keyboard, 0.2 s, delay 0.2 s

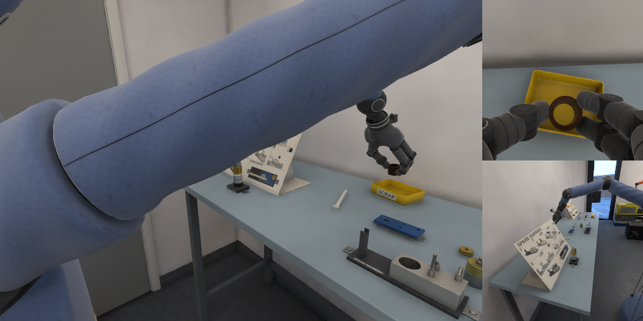R 496 271 802, 50 82 27, 50 -2 -87, 26, tips 0 -24 176, 15 24 178, -15 25 178. Base. Camera 389, -1 28 96, 100 3 0

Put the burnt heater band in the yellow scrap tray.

> d5 f14 w3 x15
